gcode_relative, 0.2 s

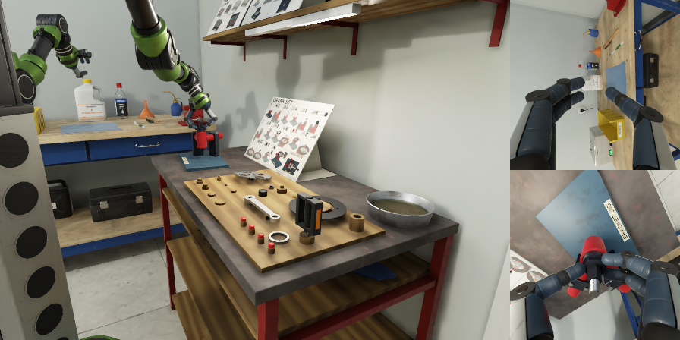R 669 -92 990, 1 2 -100, -15 99 2, 21, tips 0 -21 128, 12 17 129, -12 18 129. L 610 414 1241, 90 33 -30, -29 -10 -95, 30, tips 0 24 145, 12 -23 146, -12 -23 146. Base. Camera -504 -705 1223, 91 29 -30, 31 -95 1

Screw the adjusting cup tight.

T1 G91 G1 X-0.2 Y-0.1 Z0.4 A-0.4 B-0.1 C-3.3 S6.3
T2 G91 G1 X0.2 Y0.3 Z-0.2 A0.0 B0.0 C0.0 S30.2
